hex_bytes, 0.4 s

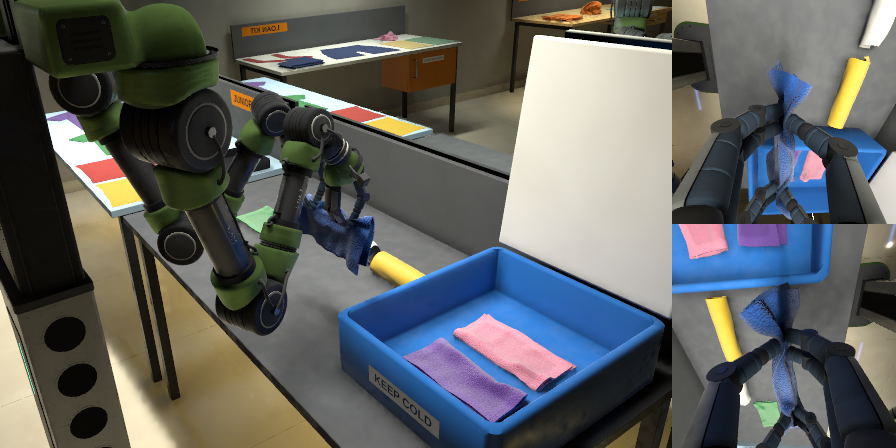R 7 536 1169, 6 100 4, -81 7 -59, 1, tips 0 -11 144, 12 7 146, -12 8 146. L -73 536 1276, 6 100 4, 81 -7 59, 2, tips 0 10 145, 12 -9 146, -12 -9 147. Base. Camera 1644, -2 42 91, 100 4 0

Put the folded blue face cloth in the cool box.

805802800800800800FF88008008008008008008008008007FB7FE7FF800800800FFF80080080080080080080080080080123380A
